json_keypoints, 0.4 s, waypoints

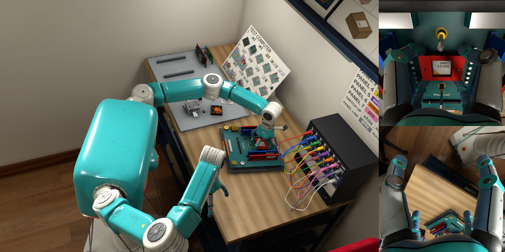R 366 -177 242, 0 -1 -100, -24 97 -1, 126, tips 0 -73 123, 72 0 123, 0 72 123, -72 0 123. L 617 265 45, 0 1 -100, 83 -56 0, 70, tips 0 42 123, 42 0 123, 0 -41 123, -41 0 122. Base. Camera 312 -854 1326, -2 68 -73, 99 9 5
{"right": {"points": [366.2, -176.2, 361.6, 383.7, -247.8, 242.0, 349.0, -105.9, 241.2], "thumb": [0.0, -72.6, 123.2], "index": [72.4, 0.0, 123.3], "middle": [0.0, 72.4, 123.3], "ring": [-72.4, 0.0, 123.3]}, "left": {"points": [616.9, 263.3, 165.3, 654.6, 239.3, 45.2, 580.0, 289.8, 45.5], "thumb": [0.0, 42.3, 123.1], "index": [41.9, 0.0, 123.0], "middle": [0.0, -41.2, 122.7], "ring": [-40.7, 0.0, 122.2]}, "base": [0.0, 0.0, 0.000]}

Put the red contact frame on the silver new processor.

{"right": {"points": [367.1, -175.8, 361.5, 384.6, -247.5, 241.9, 349.9, -105.5, 241.1], "ring": [-72.3, 0.0, 123.3]}, "left": {"points": [616.6, 263.2, 158.8, 658.9, 236.8, 38.6, 575.3, 293.4, 39.1], "thumb": [0.0, 48.0, 123.0], "index": [47.8, 0.0, 122.9], "middle": [0.0, -47.5, 122.9], "ring": [-46.9, 0.0, 122.3]}, "base": [-0.2, 0.0, 0.000]}
